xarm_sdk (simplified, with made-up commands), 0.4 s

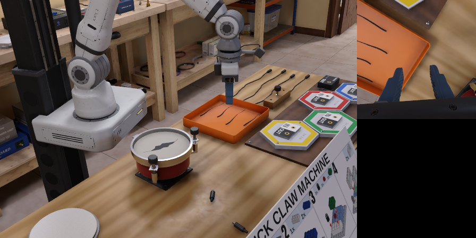R 539 30 153, 0 1 -100, 30 -95 0, 41. Base. Camera 823 -1017 673, -35 80 -48, 93 37 -5
arm.set_servo_cartesian([539.1, 29.6, 152.6, -179.7, -0.1, 17.7])
arm.set_gripper_position(313)
base.move(0.0, 0.0, 0.0)

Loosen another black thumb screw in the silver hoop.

arm.set_servo_cartesian([513.2, -52.4, 153.2, -179.8, 0.4, 0.8])
